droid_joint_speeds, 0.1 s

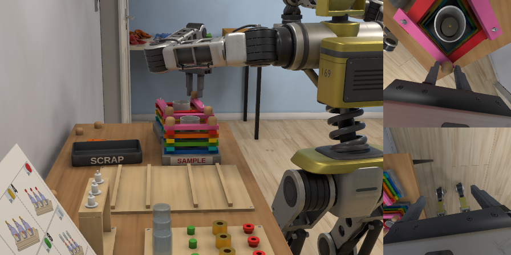R joints 104 20 -85 97 -76 98 -101, 402 -31 243, 0 0 -100, 0 -100 0, 110. L joints 74 52 -69 94 81 -99 163, 474 283 125, 0 0 -100, 83 56 0, 36. Torso joints 371. Base. Camera -1221 733 509, 93 -24 -28, -25 -97 1

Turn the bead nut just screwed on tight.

[0.00, 0.00, 0.00, 0.00, 0.00, 0.00, 0.00, 0.00, 0.00, 0.00, 0.00, 0.00, 0.00, 0.00, 0.00, 0.99, 0.000, 0.000, 0.000, 0.00]
